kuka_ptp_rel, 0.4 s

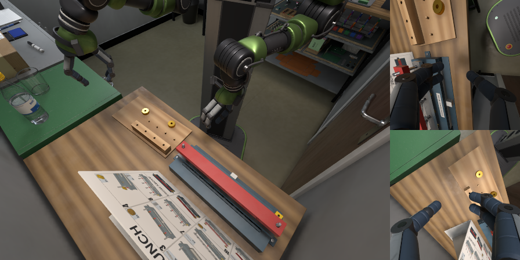R joints 10 -13 129 -23 -84 -147, 403 -318 232, -1 1 -100, -68 73 1, 48, tips 0 -33 145, 12 32 146, -12 32 147. L joints -35 -15 109 1 -110 -2, 336 35 97, 32 -27 -91, -73 53 -42, 39, tips 0 29 145, 12 -27 147, -12 -28 147. Torso joints 812. Base. Camera 733 97 604, -55 -17 -82, -33 95 2

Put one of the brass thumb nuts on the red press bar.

R: PTP_REL {A1 12.57, A2 1.47, A3 -0.08, A4 5.11, A5 1.46, A6 -7.82}
R: GRIP(48.1)
L: PTP_REL {A1 -3.22, A2 5.33, A3 -5.68, A4 -7.36, A5 1.05, A6 -25.39}
L: GRIP(39.4)
